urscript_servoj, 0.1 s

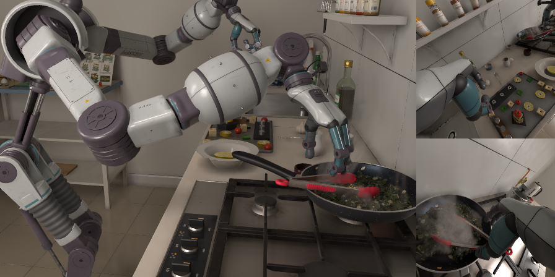R joints 66 57 -22 86 25 -103 73, 741 -679 152, 6 1 -100, 25 -97 1, 80, tips 21 8 153, 30 108 155, 6 108 155. L joints 92 40 -46 102 76 -84 21, 740 104 294, -9 -14 -99, -82 57 -1, 7, tips 24 -38 133, 26 -78 135, 9 -54 93. Torso joints 490. Base. Camera 355 -1470 480, 14 94 -32, 99 -15 0
servoj([1.1475, 1.0030, -0.3781, 1.5073, 0.4429, -1.7911, 1.2801]) # right
rq_move(84) # right
set_thumb([0.021, 0.008, 0.153]) # right
set_index([0.030, 0.108, 0.155]) # right
set_middle([0.006, 0.108, 0.155]) # right
servoj([1.6086, 0.6962, -0.8068, 1.7825, 1.3303, -1.4733, 0.3687]) # left
rq_move(239) # left
set_thumb([0.024, -0.038, 0.133]) # left
set_index([0.026, -0.078, 0.135]) # left
set_middle([0.009, -0.054, 0.093]) # left
set_torso([0.490])
set_base([0.000, 0.000, 0.0000])

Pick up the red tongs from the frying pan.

servoj([1.0891, 1.0072, -0.3637, 1.5154, 0.4396, -1.7586, 1.3104]) # right
set_index([0.030, 0.108, 0.154]) # right
set_index([0.027, -0.078, 0.135]) # left
set_base([0.000, 0.000, 0.0001])
